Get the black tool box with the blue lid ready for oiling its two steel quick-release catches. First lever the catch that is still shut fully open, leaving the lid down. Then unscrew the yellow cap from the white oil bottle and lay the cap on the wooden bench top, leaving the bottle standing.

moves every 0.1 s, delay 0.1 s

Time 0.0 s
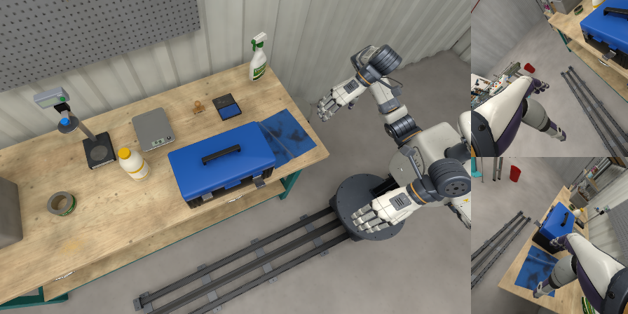C564 R591700388500600500409500459096t515488623i521606624m504606625r487607622l472604602e635706457 L597693295500600500591500541096t515512623i521394624m504394625r487393622l472396602e681691273

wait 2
Ri501500500r500489501l500498501
Ri502500500m501500500r500458494l502476507
Ri502500500m502500500r502437467l506446496
Rm502500500r503451448l507440468
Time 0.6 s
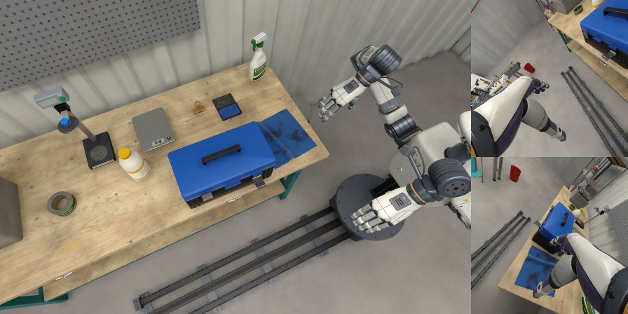C564 R591700388500600500409500459096t515488623i523605624m505606625r487575620l473588608e635706457 L597694295500600500591500541096t515512623i521394624m504394625r487393622l472396602e681691273

Rl505463455
Rl501490466
Rl500500486
Rr500500495l500501494
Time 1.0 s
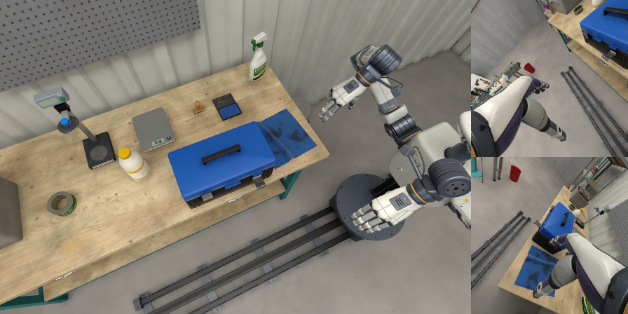C564 R591700388500600500409500459096t515488623i523606624m506606625r490540571l478538564e635706457 L597693295500600500591500541096t515512623i521394624m504394625r487393622l472396602e681691273

R500499500 L500499500
R500496500e500496500 L500496500e500496500
R500492500e500492500 L500492500e500491500
R500488500e500487500 L500487500e500487499
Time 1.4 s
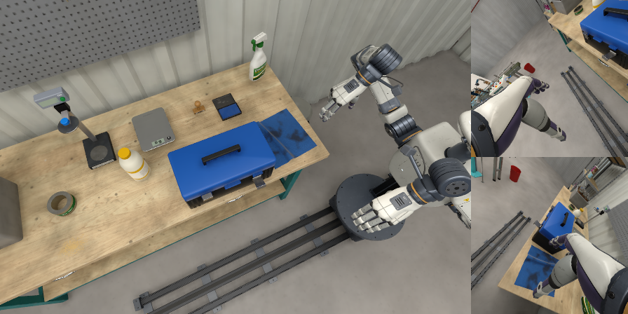C564 R591699388500600500409500459096t515488623i523606624m506606625r490540566l479539560e635705457 L597692295500600500591500541096t515512623i521394624m504394625r487393622l472396602e681690273

R500484500e500484500 L500484500e500484499
R500480500e500480500 L500480500e500480500
R500477500e500478499 L500477500e500478501
R500474500e500476498 L500474500e499477503
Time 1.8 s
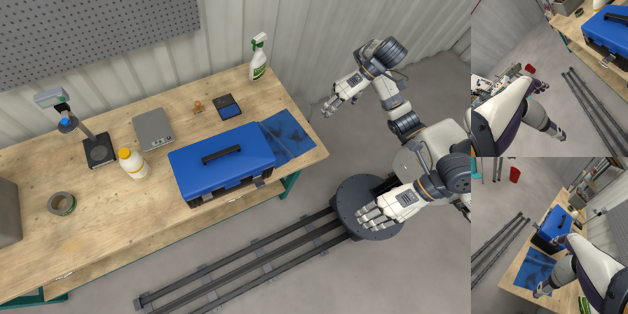C564 R591691388500600500409500459096t515488623i523606624m506606625r490540566l479539560e635698457 L597685295500600500591500541096t515512623i521394624m504394625r487393622l472396602e681684273

R501473500e500476498 L500474500e499477504
R501477500e500477499 L500477500e500478502
R500479500e500478500 L500478500e500478500
R500478500e500478500 L500478500e500479500
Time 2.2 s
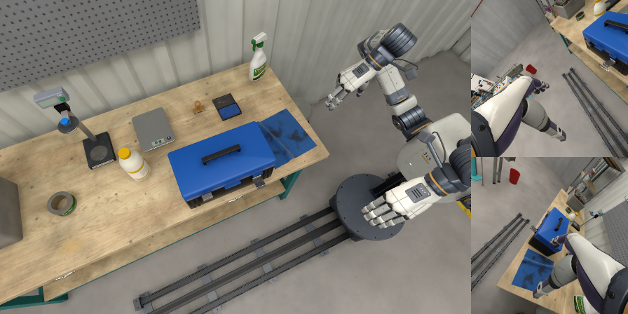C564 R591681388500600500409500459096t515488623i523606624m506606625r490540566l479539560e635688456 L597674295500600500591500541096t515512623i521394624m504394625r487393622l472396602e681674274

R500478500e500478500 L500479500e500478499
R500479500e500478500 L500479500e500478499
R500478500e500478500 L500478500e500478500
R500479500e500479500 L500478500e500478500
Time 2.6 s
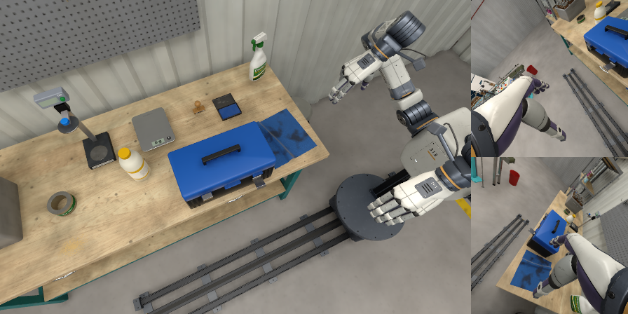C564 R591672388500600500409500459096t515488623i523606624m506606625r490540566l479539560e635679456 L597665295500600500591500541096t515512623i521394624m504394625r487393622l472396602e681665274

R500478500e500478500 L500478500e500478500
R500479500e500479500 L500479500e500478499
R500478500e500478500 L500478500e500478500
R500479500e500478500 L500478500e500478500
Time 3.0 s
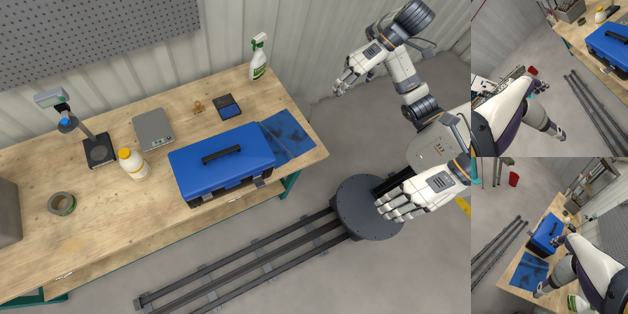C564 R591662388500600500409500459096t515488623i523606624m506606625r490540566l479539560e635670456 L597656295500600500591500541096t515512623i521394624m504394625r487393622l472396602e681656274

R500478500e500478500 L500478500e500478501
R500479500e500479500 L500479500e500479500
R500479500e500479500 L500479500e500479499
R500479500e500479500 L500479500e500479499
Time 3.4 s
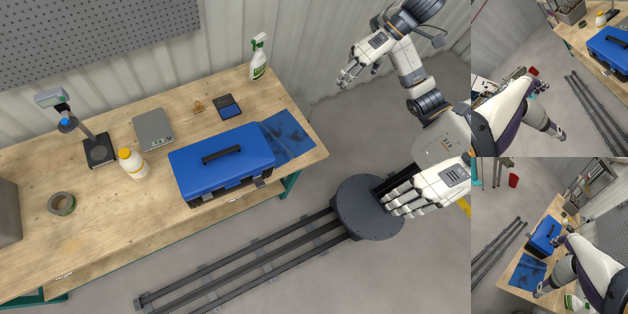C564 R591653388500600500409500459096t515488623i523606624m506606625r490540566l479539560e635661456 L597647295500600500591500541096t515512623i521394624m504394625r487393622l472396602e681646274

R500478500e500478500 L500478500e500478500
R500477500e500477499 L500477500e500478501
R500479500e500479500 L500480500e500479499
R500480500e500480501 L500481500e500479499
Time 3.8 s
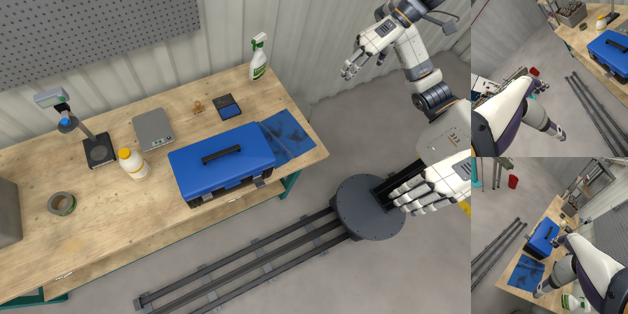C564 R591644388500600500409500459096t515488623i523606624m506606625r490540566l479539560e635652456 L597638295500600500591500541096t515512623i521394624m504394625r487393622l472396602e681637274

R500479500e500479500 L500479500e500478500
R500480500e500479500 L500479500e500479500
R500479500e500479500 L500479500e500479500
R500479500e500479500 L500479500e500479500
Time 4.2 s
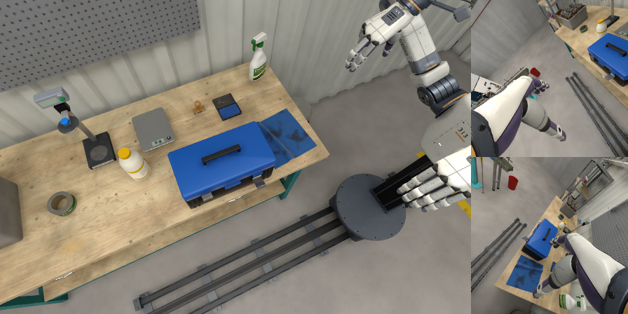C564 R591635388500600500409500459096t515488623i523606624m506606625r490540566l479539560e635643456 L597629295500600500591500541096t515512623i521394624m504394625r487393622l472396602e681628274

R500479500e500479500 L500479500e500479500
R500480500e500479500 L500479500e500479499
R500481500e500480501 L500481500e500479498
R500483500e500481502 L500483500e501480496
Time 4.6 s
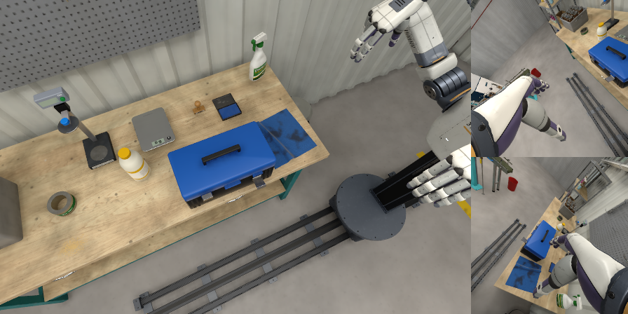C564 R591627388500600500409500459096t515488623i523606624m506606625r490540566l479539560e635634456 L597620295500600500591500541096t515512623i521394624m504394625r487393622l472396602e681620274

R500486500e500484502 L500486500e501483496
R500491500e500489501 L500491500e500488497
R499495500 L500495500e500495499
R499498500
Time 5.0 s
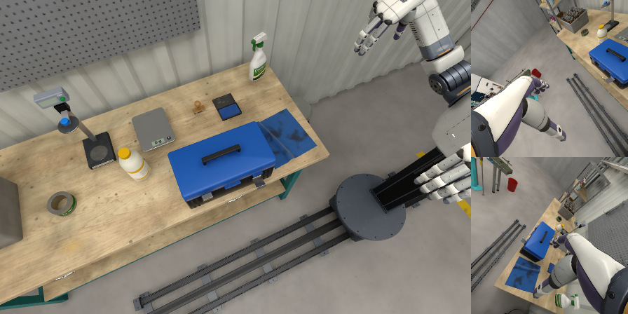C564 R591622388500600500409500459096t515488623i523606624m506606625r490540566l479539560e635628457 L597615295500600500591500541096t515512623i521394624m504394625r487393622l472396602e681613273

hold
hold
hold
hold
B501500499
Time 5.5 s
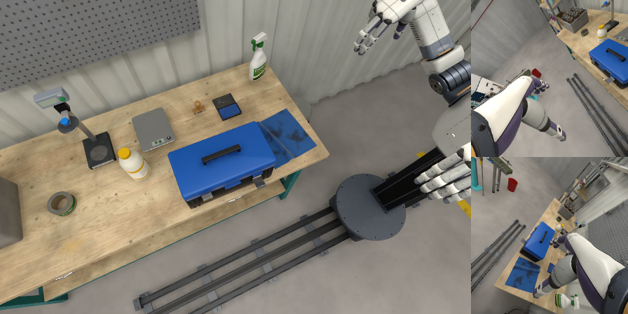C564 R591621388500600500409500459096t515488623i523606624m506606625r490540566l479539560e635627457 L597615296500600500591500541096t515512623i521394624m504394625r487393622l472396602e681612273

B503500497
B506500494
B508500492
B510500490
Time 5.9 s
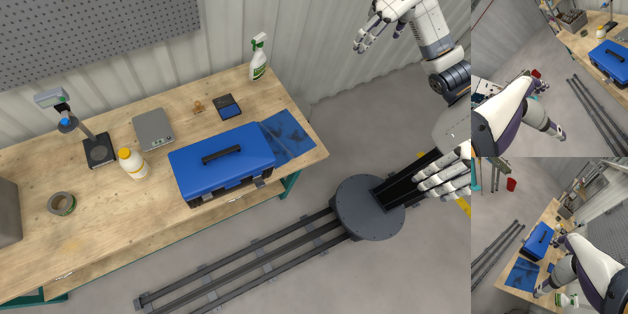C564 R590621389500600500408500460096t515488623i523606624m506606625r490540566l479539560e635627457 L595615296500600500592500540096t515512623i521394624m504394625r487393622l472396602e679612273

B512500487
B515501485
B518501483
B520500481
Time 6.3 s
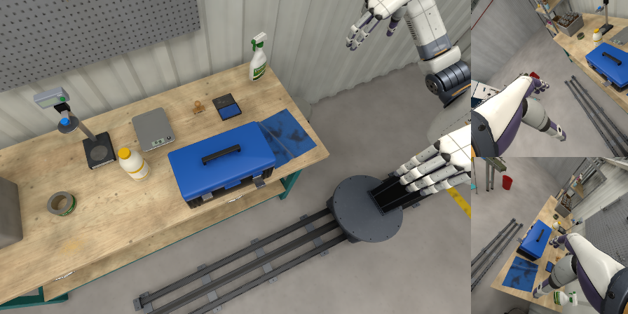C564 R586621392500600500407500464096t515488623i523606624m506606625r490540566l479539560e633627458 L588615299500600500593500536096t515512623i521394624m504394625r487393622l472396602e671612272

B523501478
B525502476
B528503474
B531504472
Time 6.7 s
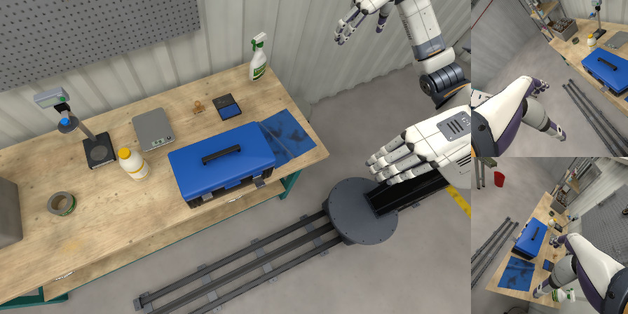C564 R579621397500600500405500470096t515488623i523606624m506606625r490540566l479539560e631627459 L574615304500600500595500530096t515512623i521394624m504394625r487393622l472396602e657612271

B534504470
B536505468
B538507467
B542508464
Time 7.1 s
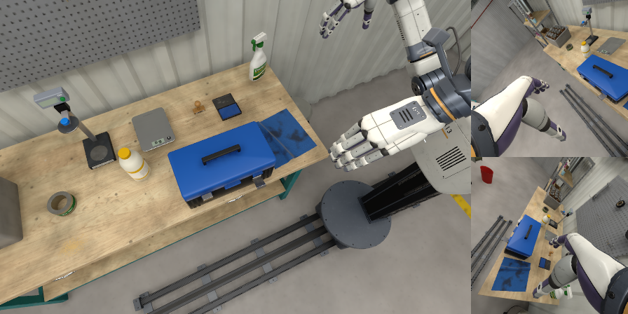C564 R570621402500600500402500479096t515488623i523606624m506606625r490540566l479539560e628627460 L557615310500600500598500521096t515512623i521394624m504394625r487393622l472396602e637612270

B544510463
B546512462
B549514460
B552516458
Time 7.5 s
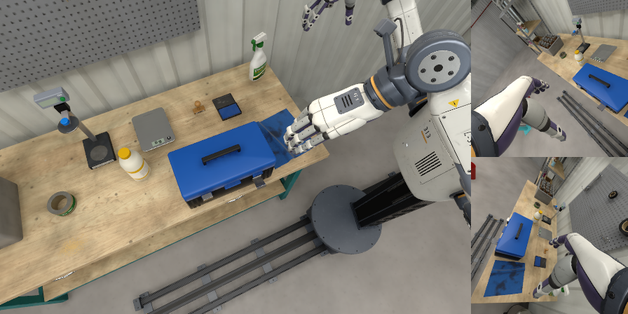C564 R559621407500600500401500490096t515488623i523606624m506606625r490540566l479539560e623627459 L536615317500600500599500510096t515512623i521394624m504394625r487393622l472396602e611612269

B554519456
L498501500 B555522456
B557524455
B559527453
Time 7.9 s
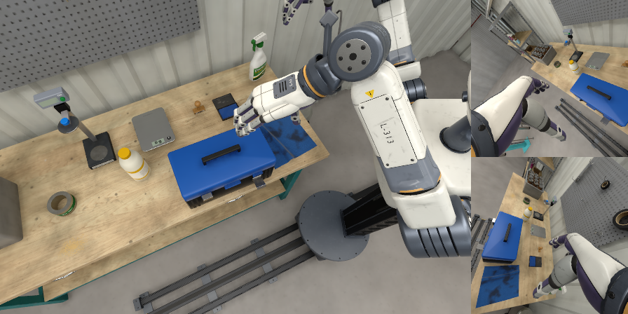C564 R546621412500600500400500503096t515488623i523606624m506606625r490540566l479539560e616627455 L511615325500600500600500497096t515512623i521394624m504394625r487393622l472396602e580612268

B559530452
B560533451
B560536451
B560540450
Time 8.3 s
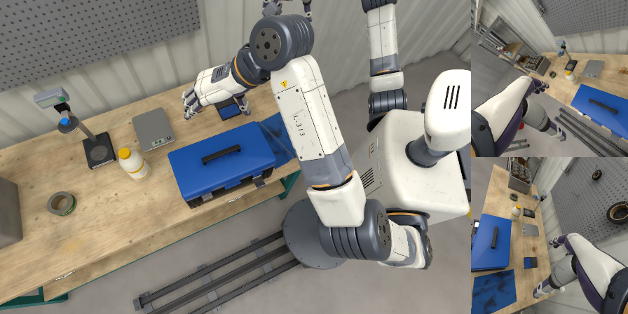C564 R532621414500600500402500517096t515488623i523606624m506606625r490540566l479539560e608627448 L485615334500600500598500483096t515512623i521394624m504394625r487393622l472396602e546612268

B560543450
B561546449
B560549448
B558552447
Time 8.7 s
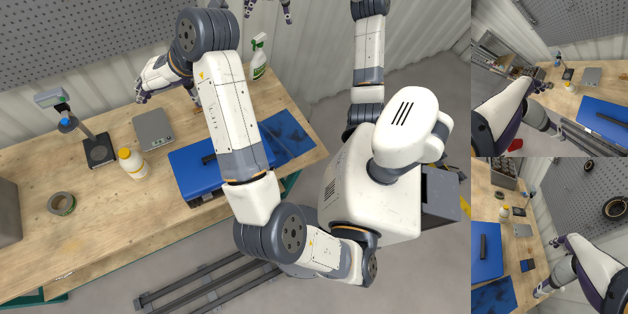C564 R521621414500600500405500530096t515488623i523606624m506606625r490540566l479539560e599627437 L463615341500600500595500470096t515512623i521394624m504394625r487393622l472396602e511612268

B555553448
B554556448
B552559448
B549561447
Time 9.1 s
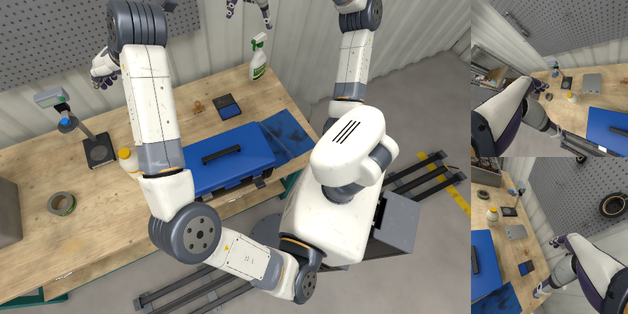C564 R506621412500600500411500546096t515488623i523606624m506606625r490540566l479539560e589627422 L437615349500600500589500454096t515512623i521394624m504394625r487393622l472396602e475612269

B547562448
B544563448
B541564448
B537563450
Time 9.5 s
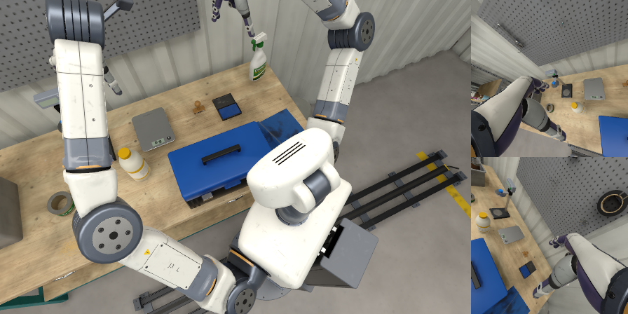C564 R495621406500600500420500560096t515488623i523606624m506606625r490540566l479539560e578627404 L417615355500600500580500440096t515512623i521394624m504394625r487393622l472396602e442612271

B534564450
B531563450
B528562452
B524561453
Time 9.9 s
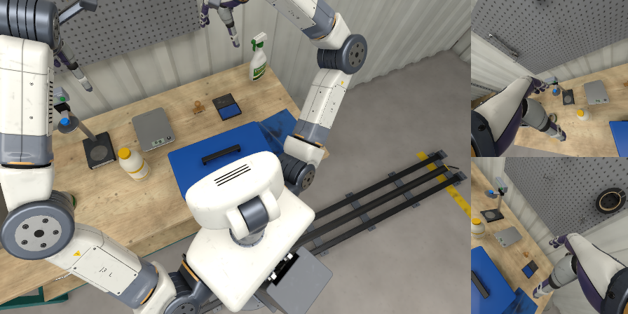C564 R487621398500600500429500571096t515488623i523606624m506606625r490540566l479539560e568627384 L402615359500600500571500429096t515512623i521394624m504394625r487393622l472396602e414612273

B522561453
B519558455
B516557456
B513553458
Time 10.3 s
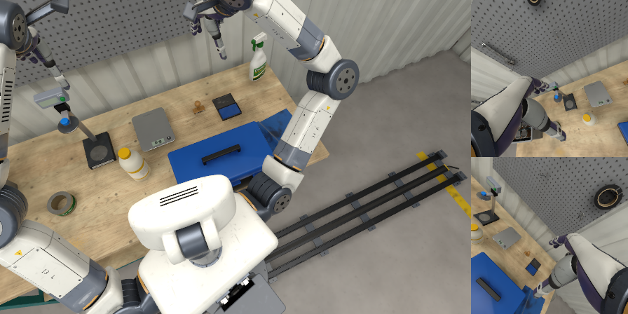C564 R480621389500600500440500580096t515488623i523606624m506606625r490540566l479539560e558627364 L391615362500600500560500420096t515512623i521394624m504394625r487393622l472396602e390612275

B511551459
B509549461
B507547462
B505544464
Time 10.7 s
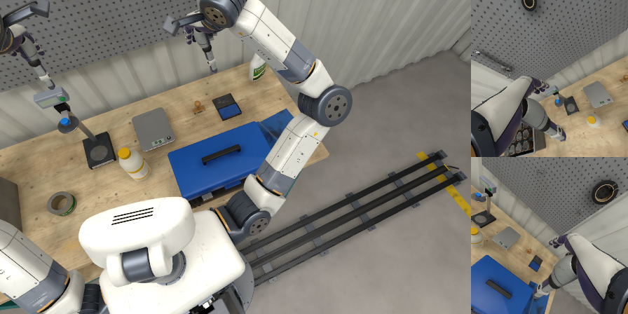C564 R477621380500600500449500586096t515488623i523606624m506606625r490540566l479539560e550627345 L385615363500600500551500414096t515512623i521394624m504394625r487393622l472396602e372612277

B503541465
B502538467
B502535469
B501532472
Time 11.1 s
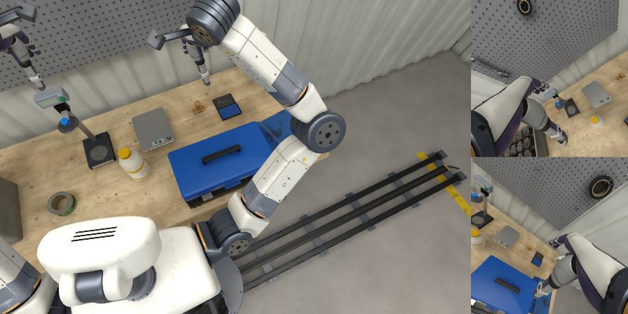C564 R474621370500600500459500591096t515488623i523606624m506606625r490540566l479539560e543627328 L381615363500600500541500409096t515512623i521394624m504394625r487393622l472396602e360612280

B499530473
B499527475
B499524477
B498522479
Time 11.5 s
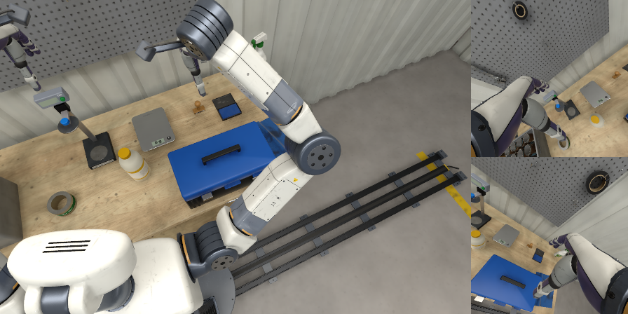C564 R473621362500600500466500594096t515488623i523606624m506606625r490540566l479539560e539627315 L380615363500600500534500406096t515512623i521394624m504394625r487393622l472396602e351612281

B498519482
B499517484
B499514486
B498512488
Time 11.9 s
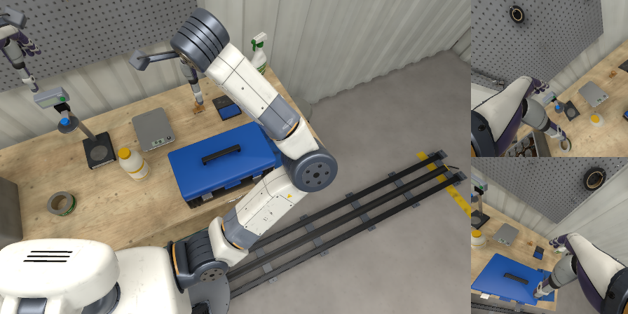C564 R472621357500600500471500596096t515488623i523606624m506606625r490540566l479539560e535627306 L379615363500600500529500404096t515512623i521394624m504394625r487393622l472396602e347612283

B498509491
B499507493
B500504495
hold
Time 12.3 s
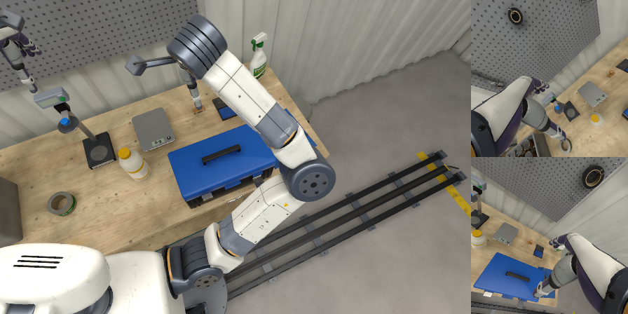C564 R472621354500600500474500597096t515488623i523606624m506606625r490540566l479539560e533627301 L380615362500600500526500404096t515512623i521394624m504394625r487393622l472396602e344612283

hold
hold
hold
hold
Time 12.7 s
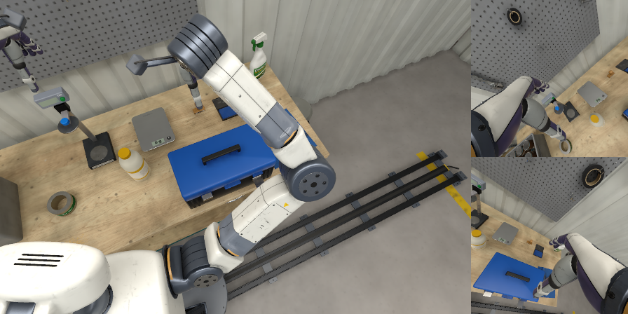C564 R473621355500600500474500597096t515488623i523606624m506606625r490540566l479539560e533627300 L380615363500600500526500403096t515512623i521394624m504394625r487393622l472396602e344612284

hold
hold
hold
hold
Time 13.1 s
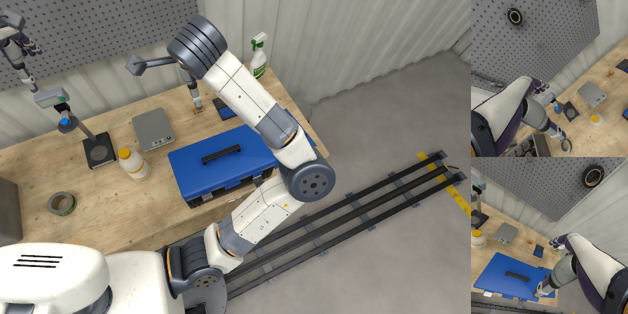C564 R472621354500600500474500597096t515488623i523606624m506606625r490540566l479539560e533627300 L380615363500600500526500403096t515512623i521394624m504394625r487393622l472396602e344612284

hold
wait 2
R499501500
R497502500499499502500
R495503500498498504500
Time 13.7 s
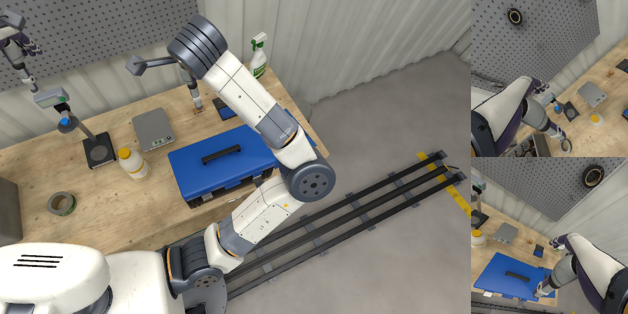C564 R472621354500600500474500597096t515488623i523606624m506606625r490540566l479539560e533627300 L380615363500600500526500403096t515512623i521394624m504394625r487393622l472396602e344612284

R492503500496497505500
R489504499495497507500
R486505499494496509500e501503501
R484506498493496511500e502503501
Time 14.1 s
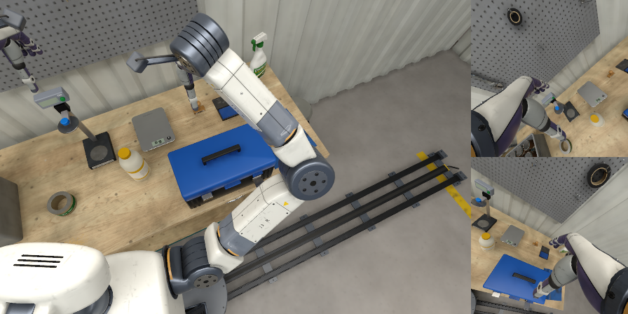C564 R470623354495600496471502596096t515488623i523606624m506606625r490540566l479539560e533628302 L380615363500600500526500403096t515512623i521394624m504394625r487393622l472396602e344612284

R482505497492496513500e502505502
R481505496490495514500e502506504
R479504495489495516500e502507505
R477501495487495519500e503508505
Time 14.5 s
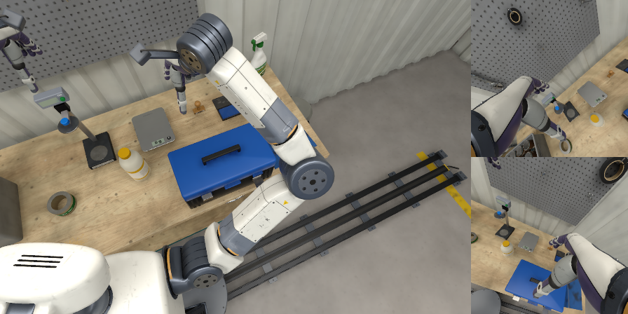C564 R461625352477596483463508593096t515488623i523606624m506606625r490540566l479539560e534630302 L380615363500600500526500403096t515512623i521394624m504394625r487393622l472396602e344612284

R477498494485496521500e503509505
R477494494483496522500e503510505
R478490494482497524500e503510506
R479485496480498526500e504511505
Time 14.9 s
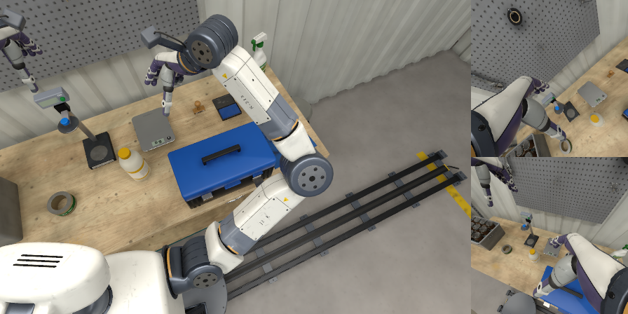C564 R450624349453580462454515588096t515488623i523606624m506606625r490540566l479539560e535634305 L380615363500600500526500403096t515512623i521394624m504394625r487393622l472396602e344612284

R480481497477500528500e504512505
R482476500475501529500e504513505
R485471503472502530500e504514505
R487467508468504531500e504514505
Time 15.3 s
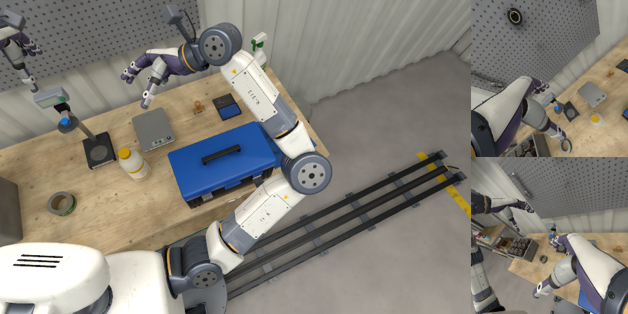C564 R441614347429540442446522581096t515488623i523606624m506606625r490540566l479539560e536638307 L380615363500600500526500403096t515512623i521394624m504394625r487393622l472396602e344612284

R490467512463505532500e505515504
R492470516461506531500e506515503
R493476519459507528500e506515502
R495483521457506525500e506514501
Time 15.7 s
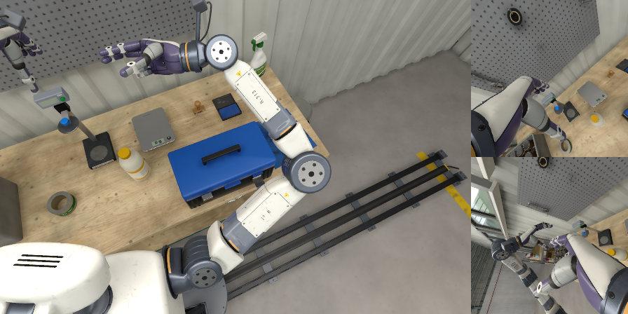C564 R436600350421484441439533572096t515488623i523606624m506606625r490540566l479539560e538644309 L380615363500600500526500403096t515512623i521394624m504394625r487393622l472396602e344612284

R495493522456506523500
R495503522456506520500
R496513522455506518500
R498523522454506517500
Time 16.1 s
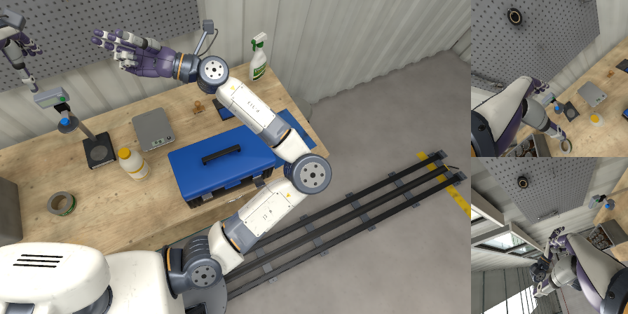C564 R434592362435426482429550549096t515488623i523606624m506606625r490540566l479539560e540649309 L380615363500600500526500403096t515512623i521394624m504394625r487393622l472396602e344612284

R499534521454507515500
R501544519454508513500
R505553518454510512500
R509560514455512511500
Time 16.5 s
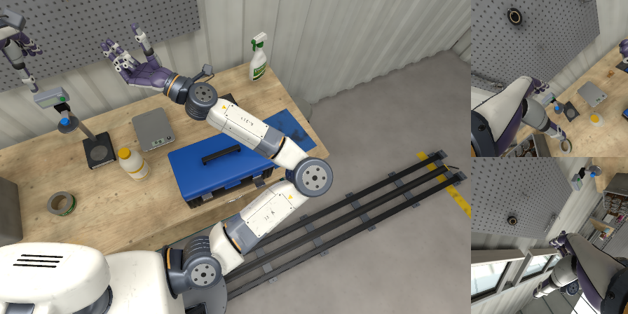C564 R434605373455421542420556520096t515488623i523606624m506606625r490540566l479539560e542654308 L380615363500600500526500403096t515512623i521394624m504394625r487393622l472396602e344612284

R514566511456514509500
R520570507458516507500
R525575503458519504500e505512497
R532582497458521501500
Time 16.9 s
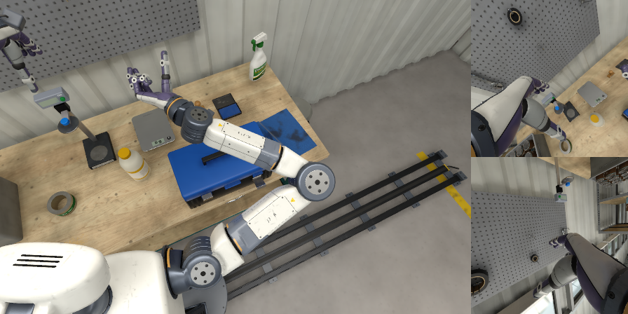C564 R440630380474453584414552503096t515488623i523606624m506606625r490540566l479539560e545658306 L380615363500600500526500403096t515512623i521394624m504394625r487393622l472396602e344612284

R536589490456521496500
R538593481455517492500
R533589472457510489500
R525578465461503488500
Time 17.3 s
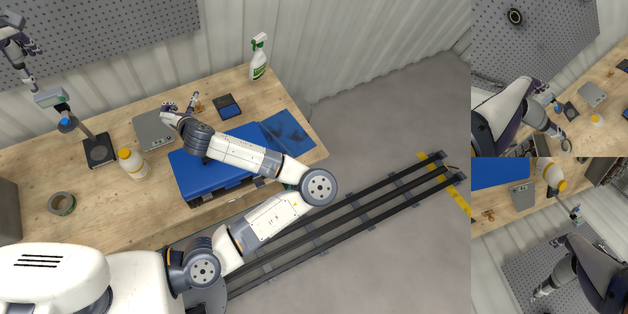C564 R456673376505520598415553493096t515488623i523606624m506606625r490540566l479539560e548663304 L380615363500600500526500403096t515512623i521394624m504394625r487393622l472396602e344612284

R518566462463497490500
R512557459465493492500
R508546458468491496500
R506538457470490499500
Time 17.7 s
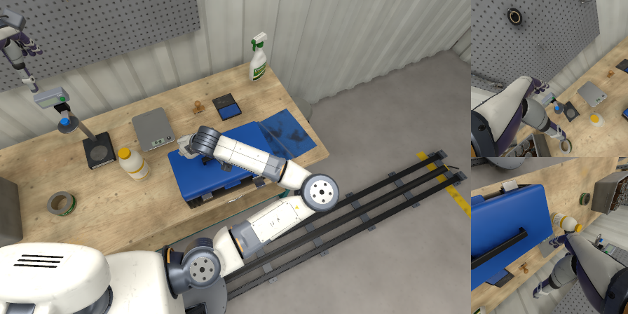C564 R465701362510562578423554467096t515488623i523606624m506606625r490540566l479539560e550668301 L380615363500600500526500403096t515512623i521394624m504394625r487393622l472396602e344612284

R504530457471489501500
R502523459473489503500
R500516462476490505500
R499511465478491506500
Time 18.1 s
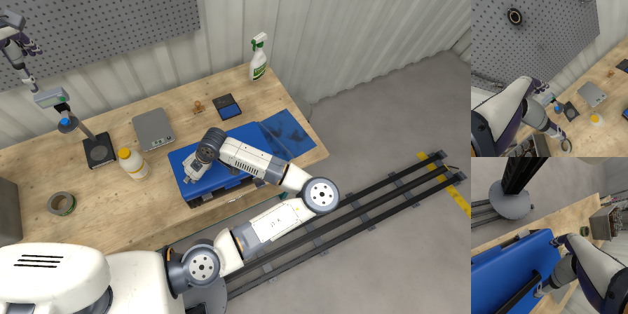C564 R467719339500591542432531434096t515488623i523606624m506606625r490540566l479539560e551671299 L380615363500600500526500403096t515512623i521394624m504394625r487393622l472396602e344612284

R499507467479492507500e501502496
R499503471481493508500e502501496
R498500474483494508500e502501496
R498498477484495508500
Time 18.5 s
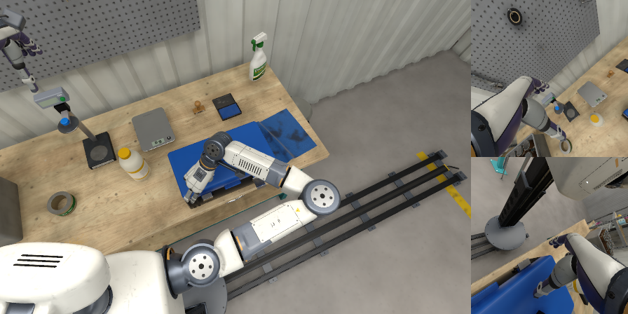C564 R466722324488598513439502421096t515488623i523606624m506606625r490540566l479539560e552672297 L380615363500600500526500403096t515512623i521394624m504394625r487393622l472396602e344612284

R498497480486495508500
R498496484488496507500
R499496487490497506500
R499496489492498505500
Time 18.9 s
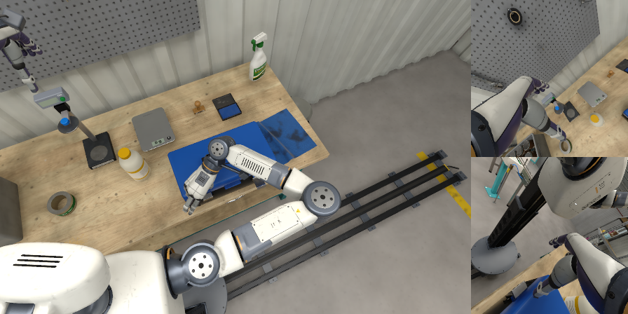C564 R464721314476597491446480418096t515488623i523606624m506606625r490540566l479539560e553673296 L380615363500600500526500403096t515512623i521394624m504394625r487393622l472396602e344612284

R499497491494499505500
R499497494496499504500
R500498497497499502500
hold
